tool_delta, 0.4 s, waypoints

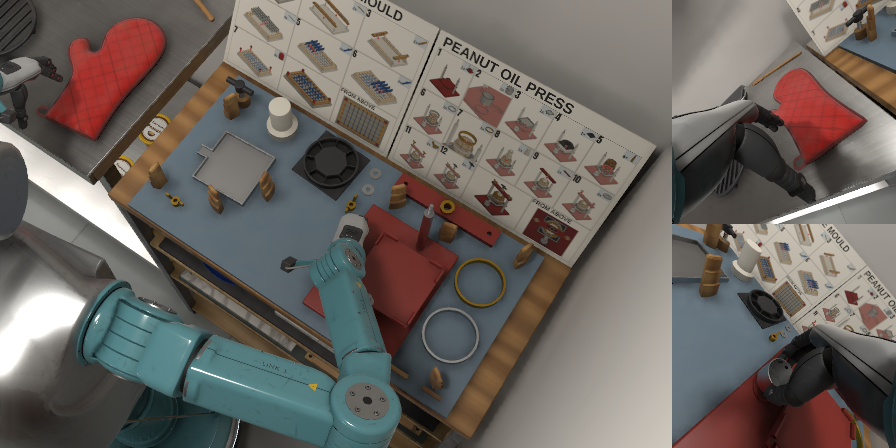R 14 1313 494, 0 100 3, 33 -3 94, 40, tips 15 18 124, 22 73 125, 4 73 125. L -585 1265 787, 0 100 0, -42 0 -91, 96, tips 15 12 123, 21 -106 124, 4 -106 125. Base. Camera 1387, -1 92 38, 100 1 0

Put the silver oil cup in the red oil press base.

R499500503500500500485t501511498i500493499m500495499 L500500500t500500500m500500500 B500500500
